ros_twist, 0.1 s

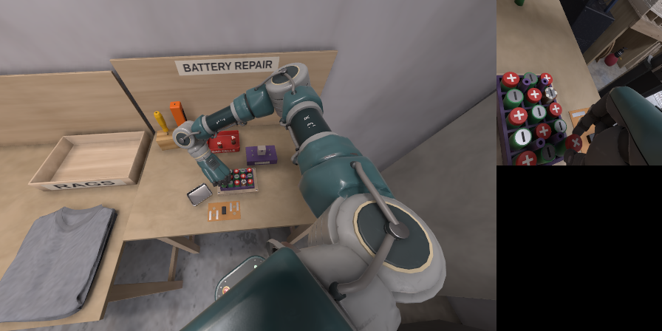R 423 -139 79, 0 1 -100, -96 -27 0, 8, tips 15 29 124, 16 61 126, 7 45 63, -10 42 56, -22 41 51. Base. Head -35 56. Camera 113 -44 648, 46 -32 -83, -57 -82 0

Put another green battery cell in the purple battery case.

twist: {linear: {x: 0.003, y: -0.004, z: -0.027}, angular: {x: 0.00, y: 0.00, z: 0.00}}
gripper: {position: 0.000}
thumb: {thumb_x: 0.000, thumb_y: 0.000, thumb_z: 0.000}
index: {index_x: 0.000, index_y: 0.000, index_z: 0.000}
middle: {middle_x: 0.000, middle_y: 0.000, middle_z: 0.000}
ring: {ring_x: 0.000, ring_y: 0.000, ring_z: 0.000}
little: {little_x: 0.000, little_y: 0.000, little_z: 0.000}
cmd_vel: {linear: {x: 0.000, y: 0.000}, angular: {z: 0.00}}
head: {pan: 0.00, tilt: 0.00}
